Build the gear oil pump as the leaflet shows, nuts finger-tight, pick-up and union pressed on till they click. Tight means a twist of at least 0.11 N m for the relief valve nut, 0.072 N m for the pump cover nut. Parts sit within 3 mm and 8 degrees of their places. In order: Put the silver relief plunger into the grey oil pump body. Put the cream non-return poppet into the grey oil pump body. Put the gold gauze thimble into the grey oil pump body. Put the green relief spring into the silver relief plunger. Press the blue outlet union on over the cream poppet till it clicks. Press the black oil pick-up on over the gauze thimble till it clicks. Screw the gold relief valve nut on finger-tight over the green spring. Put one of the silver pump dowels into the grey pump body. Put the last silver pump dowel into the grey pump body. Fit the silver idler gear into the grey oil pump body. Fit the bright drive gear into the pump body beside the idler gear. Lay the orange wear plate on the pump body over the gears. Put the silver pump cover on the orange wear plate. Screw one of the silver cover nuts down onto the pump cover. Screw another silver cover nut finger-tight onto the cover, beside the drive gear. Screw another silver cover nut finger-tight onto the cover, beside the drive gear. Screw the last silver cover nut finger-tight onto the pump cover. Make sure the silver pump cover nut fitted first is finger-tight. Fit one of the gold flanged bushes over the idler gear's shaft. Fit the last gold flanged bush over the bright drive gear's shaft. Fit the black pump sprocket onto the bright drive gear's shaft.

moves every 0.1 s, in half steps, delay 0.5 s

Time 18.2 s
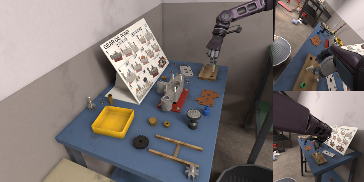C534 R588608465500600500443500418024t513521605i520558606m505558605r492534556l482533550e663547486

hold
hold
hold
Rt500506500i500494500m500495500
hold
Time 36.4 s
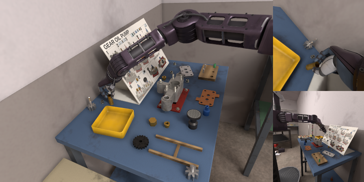C534 R459616415507599516409499542015t513526604i520552606m506554605r492533554l482533548e539547409

Rt500506498r499501499
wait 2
R504490498
R504480498
R504456498
R504432498
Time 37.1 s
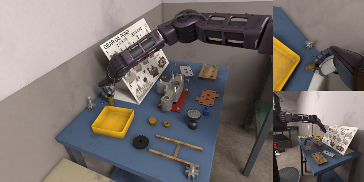C534 R459616415507599516409499542014t513526604i520552606m505553605r492535550l482534546e539547409

R504412498
R502404497
R501400498
R501402498e511456502
R502402497e508454498
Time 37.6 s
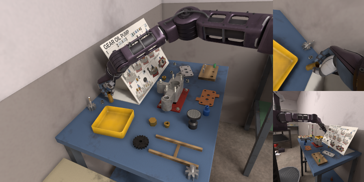C534 R459610414507599516409499542014t513525604i520552606m505553605r491535550l482534546e540545410

R502400497e508456496
R504402498e507458493
R504404498
R511416495
R523434487
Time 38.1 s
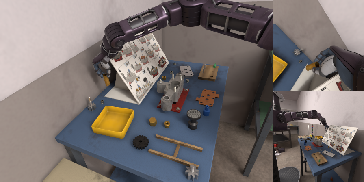C534 R459587415506599516409499542014t513526604i520552606m505553605r491535550l482534546e543534412

R554478473
R581524460
R590560459e555512551
R579578461e541520539
R548582474e521524523
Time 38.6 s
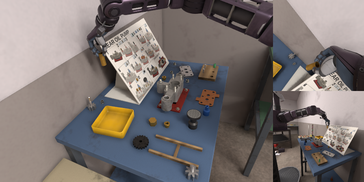C534 R460564414507599516409499542014t513526604i520552606m505553605r491535550l482534546e545524411

R520574487
R505550496
R502528497
R502510497
hold
